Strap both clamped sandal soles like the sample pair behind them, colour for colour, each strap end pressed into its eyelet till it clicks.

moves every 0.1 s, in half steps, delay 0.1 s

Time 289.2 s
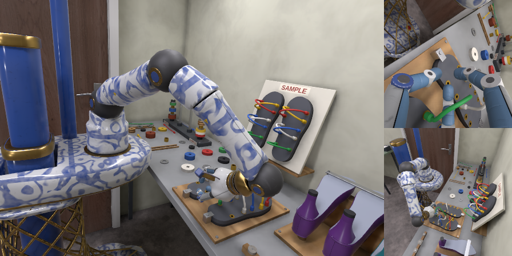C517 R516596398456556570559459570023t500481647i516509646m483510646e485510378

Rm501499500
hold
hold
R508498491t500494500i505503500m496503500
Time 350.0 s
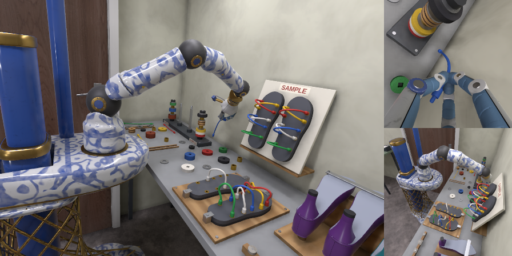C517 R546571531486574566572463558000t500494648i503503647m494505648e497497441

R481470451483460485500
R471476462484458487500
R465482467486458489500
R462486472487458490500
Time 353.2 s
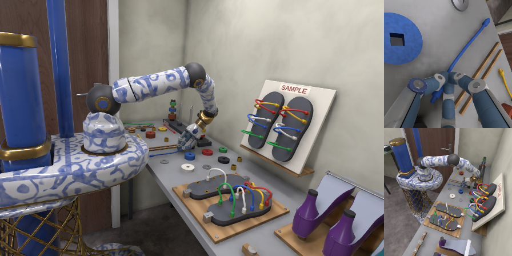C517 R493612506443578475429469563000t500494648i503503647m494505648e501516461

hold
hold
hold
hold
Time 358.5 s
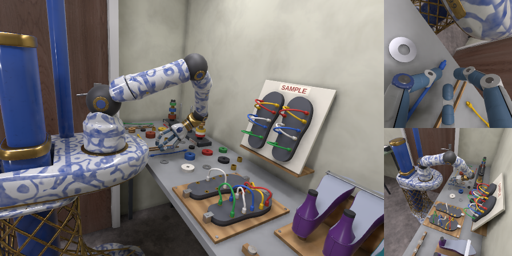C517 R469603489427562470438461568021t500481647i516509647m484509647e501508452

hold
R494510499
R487520497
R483526495
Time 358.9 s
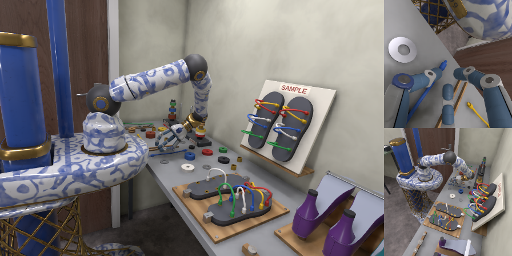C517 R468605489427562470438461568021t500481647i516509647m484509647e501508452

R483528495500502500500
R486526496
R489522496
R495514497
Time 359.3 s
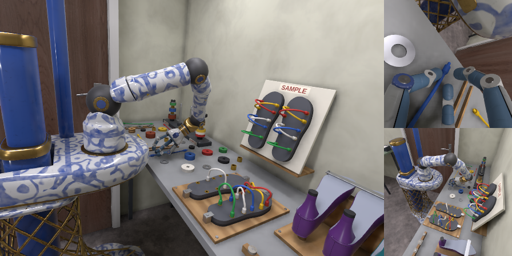C517 R465610488427562470439461569021t500481647i516509647m484509647e502511453

hold
R500502500
hold
Rt500501501i498499500m502498500
Rt500504501i496497500m505497500
Rt500504500
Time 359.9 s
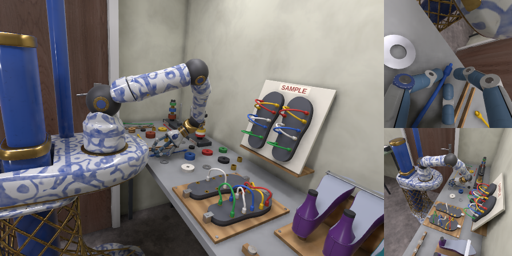C517 R464611488427562470439461569018t500483646i515509647m485509647e502512453

Rt500505500i496497500m505497500
Rt500505500i495498500m505497500
R500500500t500505500i495498500m505497500
Rt500505500i495497500m505497500
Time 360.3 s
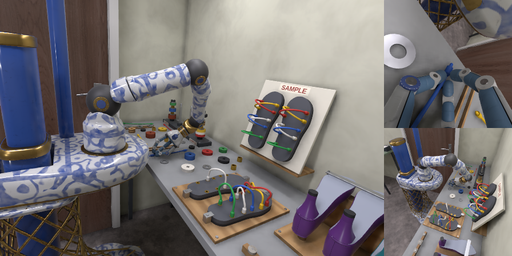C517 R464612488427562470439461569007t500489647i510506647m490506647e502512453

Rt500506500i495497500m506496499
Rt500507499i495497500m507496499
Rt500509498i495497499m503498498
Rt500504498i494496499
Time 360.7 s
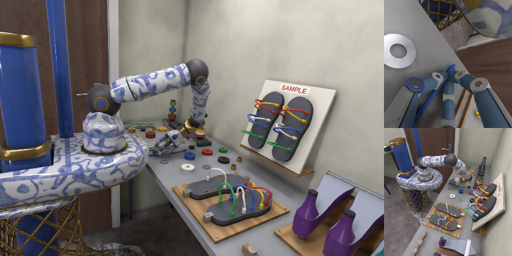C517 R464612488427562470439461569001t500491649i506504648m492506649e502512453

Rt500518490i482490488m521486486
Rt500530479i468481470m536477468
Rt500539468i460476451m545472449
hold
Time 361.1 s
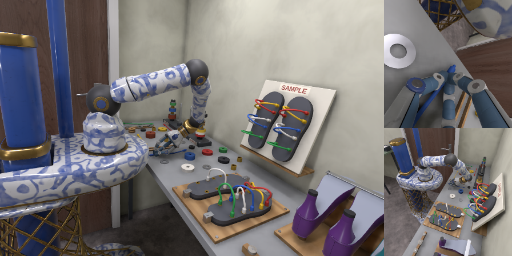C517 R464612488427562470439461569000t500493648i502503647m493506648e502512453

Ri463477454
R500502500
hold
R500502500
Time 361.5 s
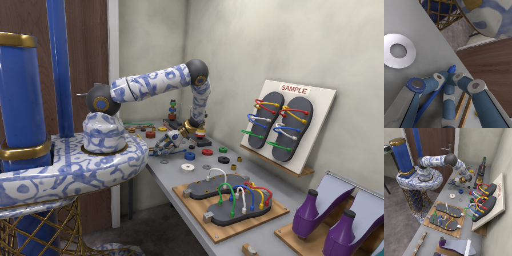C517 R464612488427562470439461569000t500493648i501502646m493506648e502512453

hold
R500498500
R500474500t500535473i466479462m541475458
R502442499t500530479i471482471m536477467
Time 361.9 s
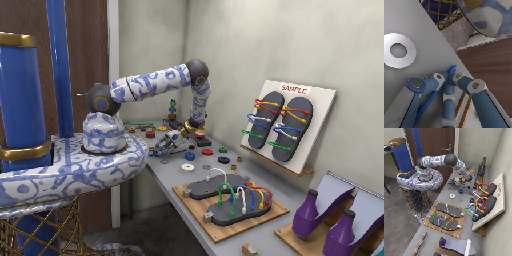C517 R464612488427562470439461569000t500493648i501502646m493506648e502513453

R505412493500504497500t500524485i477485480m530481476
R511396488502512496500i478486481m529481477
R519396479504524489500t500527482i474484476m533479472
R526406471506534482500t500530478i470482470m536477466e442402416
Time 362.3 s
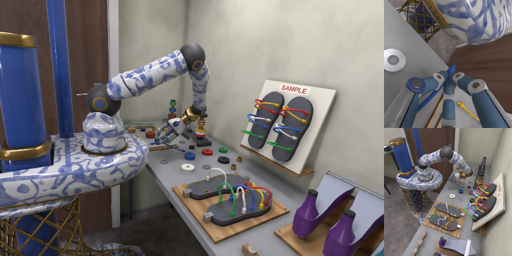C517 R466594487428565475442462572000t500493648i502502646m493506649e497499447

R530426468505540478500t500533475i467480465m539475461
R533444468502544477500t500536472i465478460m542474455
R536458465501544476500t500538468i463477454m544473449
R539468463499542477500
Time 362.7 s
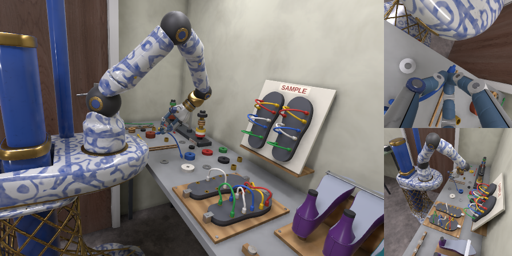C517 R473580481436577498459468585000t500493648i501502646m493506648e483480431

R541476459497542477500
R544480456497542477500i463477455
R547486454494542477500
R553488451491542476500
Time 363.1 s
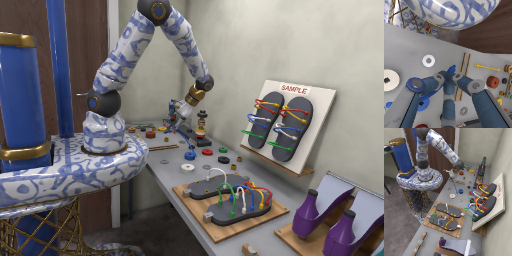C517 R482575473452587514481475595000t500493648i501502646m493506648e467469425

R555492450489542478500
R556494449488542479500
R559496446485544479500
R559496446485542479500
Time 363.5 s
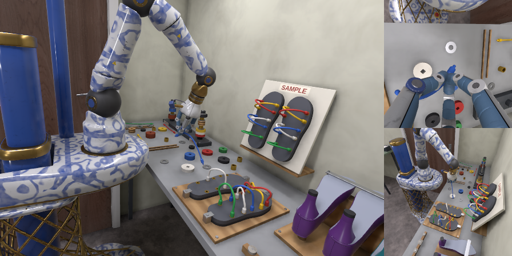C517 R494574462471594518508483598000t500493648i501502646m493506648e456464424

R556496449484542480500
R556498449482542481500
R554500453480542482500
R553500457479542484500
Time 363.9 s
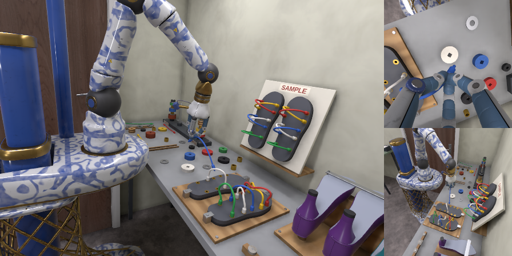C517 R506574451489599513536492593000t500493648i501502646m493506648e452462425

R548500461479542486500
R545500463477542488500
R542504466476542489500
R539508468475542492500
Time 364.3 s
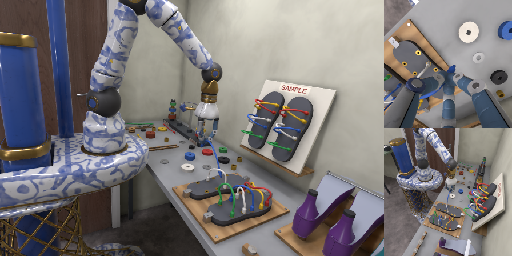C517 R516574442500600499562501578000t500493648i501502646m493506648e453462426

R536516471474542493500
R537526472472538494500
R534548475468524495500
R532568476468508495500e575540522
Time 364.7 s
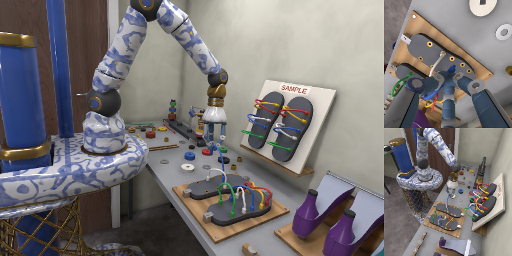C517 R524578435501598480582511557000t500493648i501502646m493506648e461465429

R521574485476502496500e565538517
R509564492
R500540497
hold
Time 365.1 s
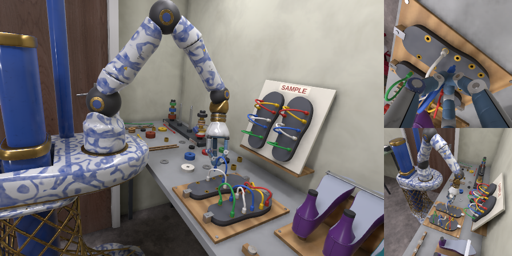C517 R528592432502594467583517553000t500493648i501502646m493506648e474473432

hold
hold
hold
hold
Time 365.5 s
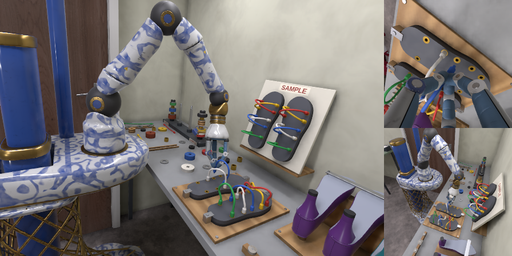C517 R528592432502594467583517553000t500493648i501502646m493506648e475474432

hold
R499508506490498498500
R499516508483498495500
R497520513478498495500
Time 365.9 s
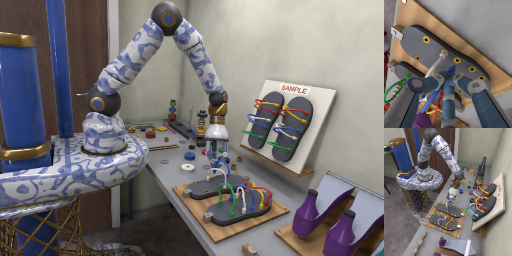C517 R528593433504593463583518553000t500493648i501502646m493506648e476474433

R498518510479500494500
R499516506486500496500
R501514502
R502512499
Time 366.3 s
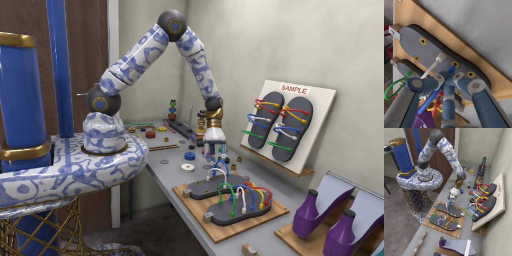C517 R528597434506588452583522551000t500493648i501502646m493506648e479477441

R502512499
R502514499
R500518500503500500500
R498516501515500503500
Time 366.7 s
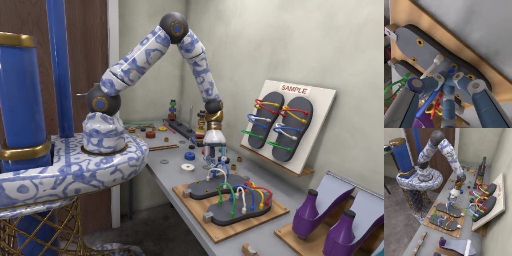C517 R528599433507588452583522551000t500493648i501502646m493506648e481479442

R498510501528500506500
R499510498533500506500m544473450
R502510499535500505500
R500510500524500504500
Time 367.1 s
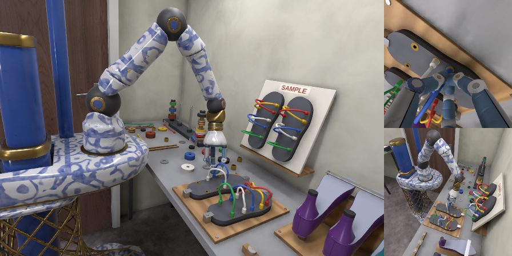C517 R528600434504595468583515554000t500493648i501502646m493506648e480477435

hold
hold
R500508500
Rt500537469i464478456m543473451
R500504500t500528479i473483471m535478466
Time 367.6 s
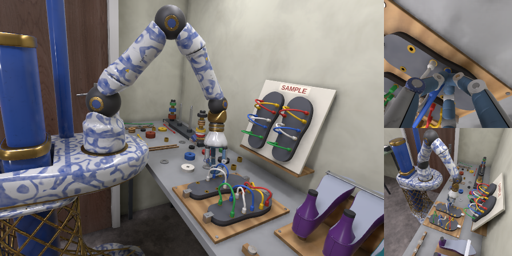C517 R528600434503597475583512555000t500493648i501502646m493506648e479476430

R500500500500500500500t500507492i495495491m512491488
R500500500t500491498i513506500m494502497
R500494500t500489499i515508502m491504499
R500466500t500489501i514508504m490504500
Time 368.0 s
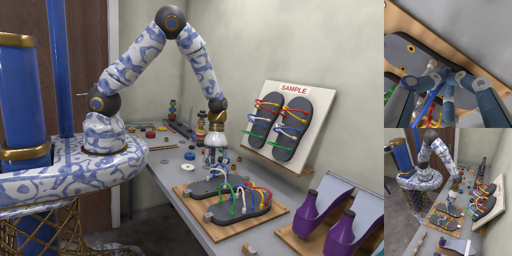C517 R528600435503597475582512555004t500488645i506504643m491506645e479476431

R502438499500498500500t500494501i507504502m493503501
R503424495501490504500t500499501m498501501
R507426489502478506500t500501500
R510444484505462509500
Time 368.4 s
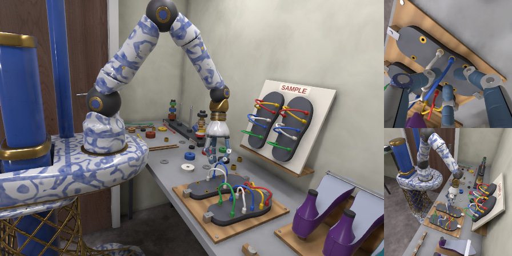C517 R528588434503597475579513559022t500481647i516509646m483510647e473472429

R510468481506450513500
R513482481506444513500
R515490480506442513500
R512492480506440513500
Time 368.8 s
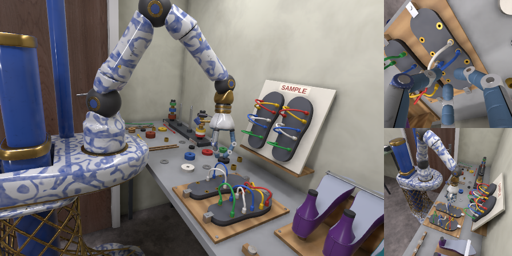C517 R531581430503598481552515584022t500481647i516509646m484510647e468469424

R514496479506440511500e505508462
R514498479506442511500
R514498479508442509500
R514500479506440508500
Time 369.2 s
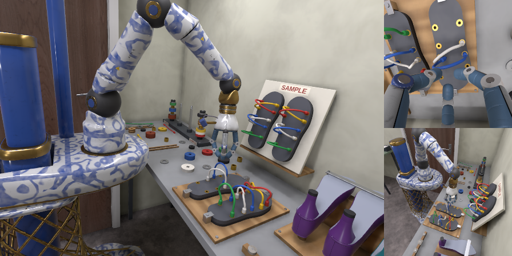C517 R533580426501599486512514598022t500481647i516509646m484510647e469471417

R514502479506442508500
R514502479508442506500
R514502479508440506500
R512504480507440505500
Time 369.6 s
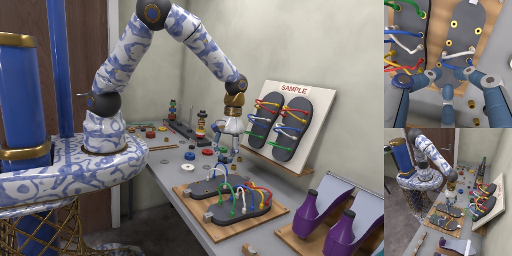C517 R536581422501600492469507595022t500481647i516509646m484510647e470473409

R512506483507442502500
R510508481507444502500
R509510482507450502500
R507518486506462501500e508524465
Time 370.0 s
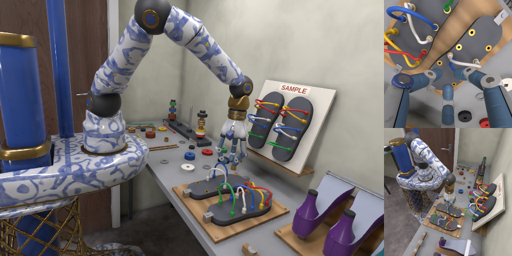C517 R539582418500600498434502575022t500481647i516509646m484510647e471477402

R505524491503474500500
R503518495
R502506499500496500500
hold
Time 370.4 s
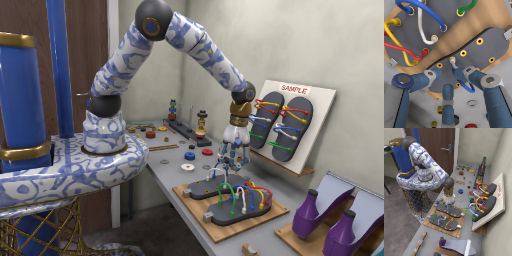C517 R540586417500600500423500563022t500481647i516509646m484510647e473481397

hold
R492506506500498500500
R485514513500494500500
R483516514502492499500
R489516512502494499500
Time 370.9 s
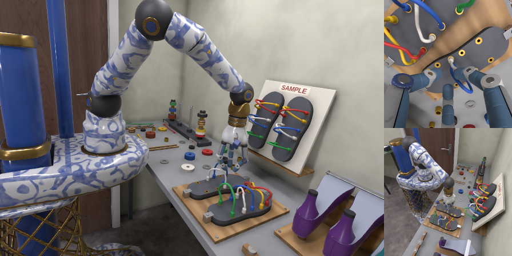C517 R538587418500600500421500562022t500481647i516509646m484510647e473481397

R492510506500496500500
hold
R500500500
hold
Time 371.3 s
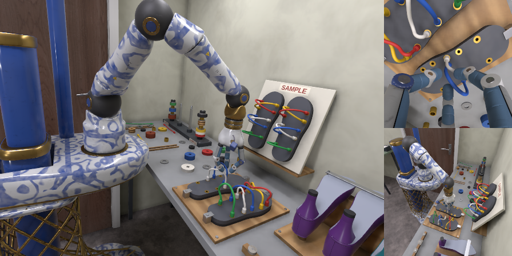C517 R536589419500600500419500559021t500481647i516509646m484510647e473481397

Rt500503500i498499501m503498500
Rt500505500i496498500m505497499
Rt500505500i496498500m505497499
Rt500505500i495497500m505497500
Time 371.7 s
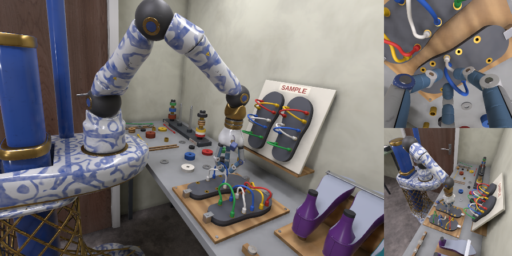C517 R536589419500600500419500559017t500484647i515508647m486508647e473481397

Rt500503498i496498498m504498498
Rt500512494i485491491m515491491
Rt500502499i497498498m503498498
R501500502t500508497i490494495m510494495
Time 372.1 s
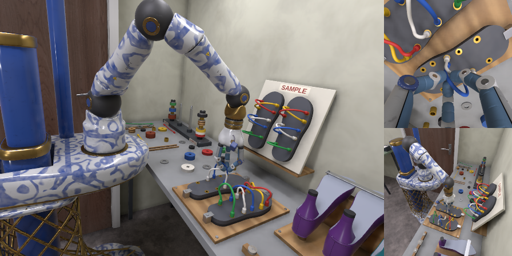C517 R536589419500600500419500559005t500489645i509505645m492505645e473481397

R504500502t500515492i481490488m519490488
R507502505500508500500t500519489i477487483m523487483
R509502508500518500500t500517490i478488485m521488485
R510504510500528500500t500515491i481490487m520490487
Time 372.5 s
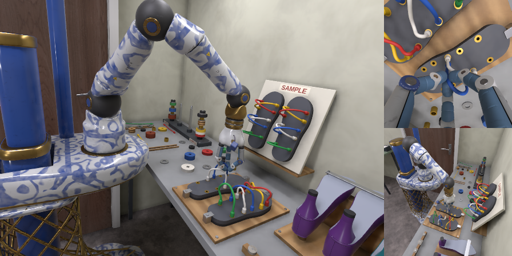C517 R537589420500600500421500561003t500490645i509504645m492504645e473481397

R510504510500538500500t500514492i482491488m518491488
R509504508500544500500t500513493i483492490m517491490
R508504509500546500500t500512493i484492490m516492490
R508506509500542500500i485492491m515492491
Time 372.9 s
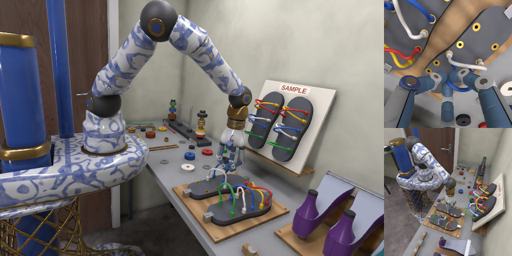C517 R539590422500600500438500579003t500490646i509504645m492504645e476481401

R508506509500536500500t500511494i485493491m515493491
R506506508500530500500i486493492m514493492
R505504506500524500500
R504502505500514500500t500510494i486494492
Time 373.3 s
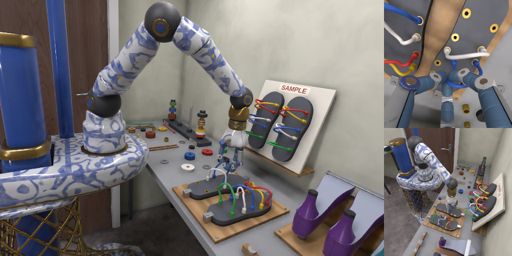C517 R541591424500600500462500592003t500490646i509504645m492503645e477481404

Rm513494492
Rt500510495i487494493
hold
hold
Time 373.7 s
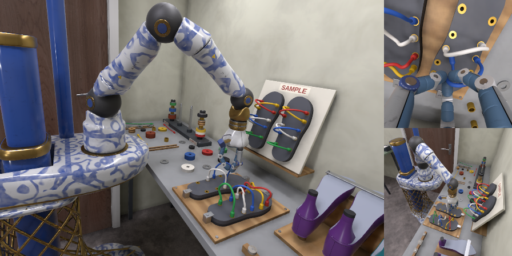C517 R541591424500600500467500595003t500490646i509504645m492503645e478481405

hold
hold
Rt500508496i489495494m511495494
Rt500503498i495499498m505499498
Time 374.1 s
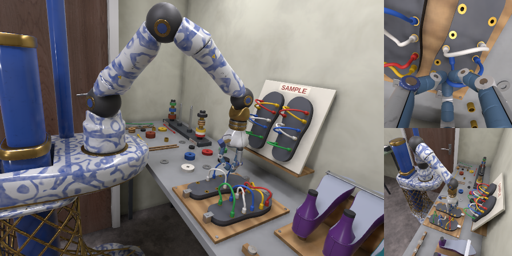C517 R541591424500600500467500595003t500490646i509504645m492503645e478481405

R501506502t500499500i500502501m499502501
R499512506t500497501i502503502m497503502
R498518507497500503500m497503502
R498522510491500505500i502502501m497503501
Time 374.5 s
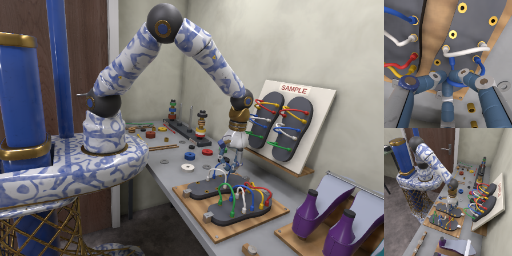C517 R541592425500600500467500594006t500489646i510505646m491505646e479482405

R498524510489500506500i501501500
R496526508488500507500
R495526504488500507500
R496524501488500507500m501500500
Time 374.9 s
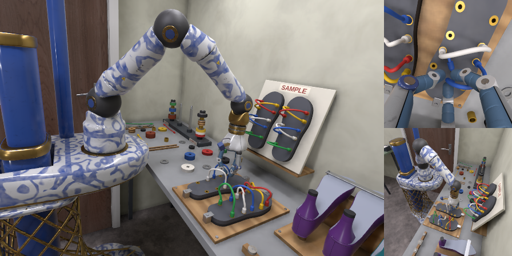C517 R541597426496600493467505594011t500487647i511506646m487508647e483484409

R494518499489500506500m501499500
R495514497493500504500
R497508497496500501500i499500500m501499500
hold
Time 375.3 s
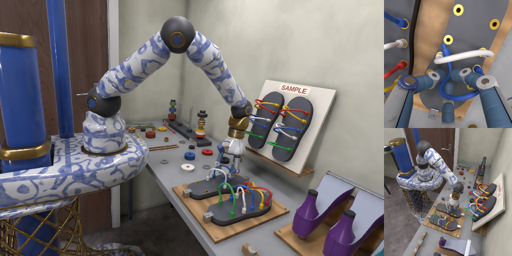C517 R539601426491599486467510594011t500487647i512506646m488507647e487487412

hold
hold
Rt500502500m502499500
Rt500505500i496498500m505497500
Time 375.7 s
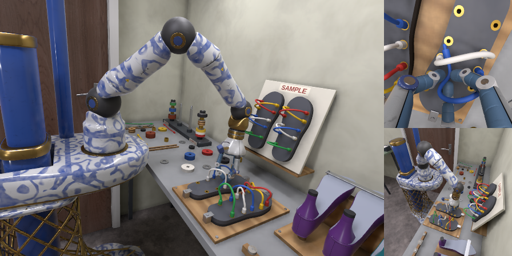C517 R539602426491599485467511594010t500487647i511506646m489507647e487487412

Rt500505500
Rt500506500i495497500m505497500
Rt500507499i494496499m506496499
Rt500508499i493496499m507496499
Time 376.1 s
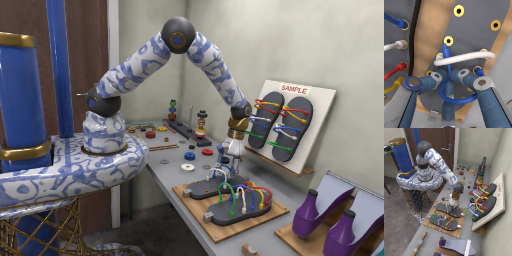C517 R539602426491599485467511594005t500490648i509506648m491506648e487487412

Rt500503498i493495498m503498498
Ri492495498
Rt500517492i484491490m518489489
Rt500531481i469482473m534480472
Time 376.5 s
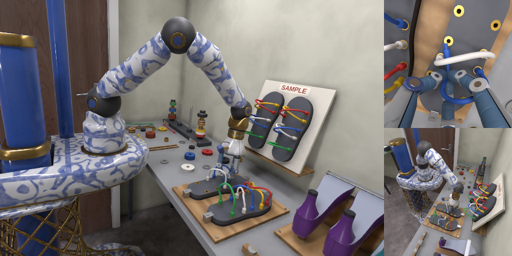C517 R539602426491599485467511594003t500489649i506504649m491505649e487487412

Rt500541469i459476453m544474453
Rt500540467i458474449m542474450
Ri458474450
Rm541474451
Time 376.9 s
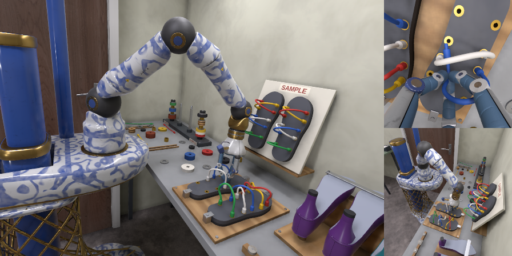C517 R539602426491599485467511594000t500492648i506505649m495505648e487487412

hold
R506496508
R515492519
R522482526507494496500
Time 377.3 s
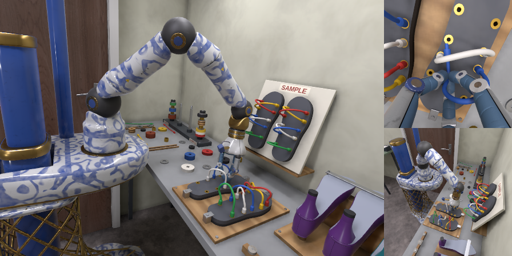C517 R540601426491599485467511594000t500492648i506505649m495505648e487487412

R523468525515486493500
R516456513518484490500
R508452504516486492500
R502456496513488494500e472482469
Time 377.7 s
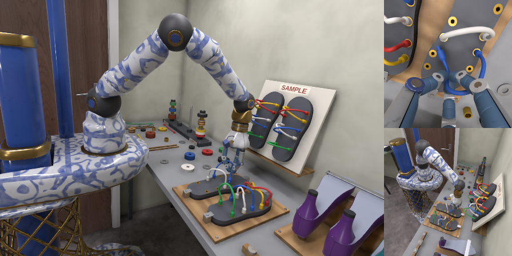C517 R544594431497600494459504591000t500492648i506505649m495505648e485485411

R499464493509492495500e477486475
R498478494
hold
hold
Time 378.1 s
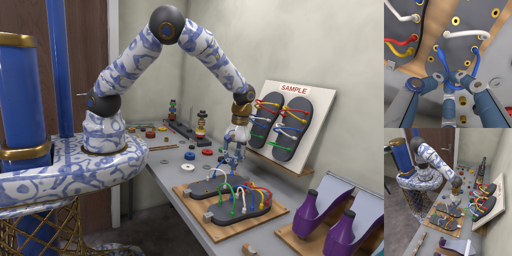C517 R544588430500600500455501589000t500492648i506505649m495505648e480482406

hold
hold
R491486495
R480474485
R464470475
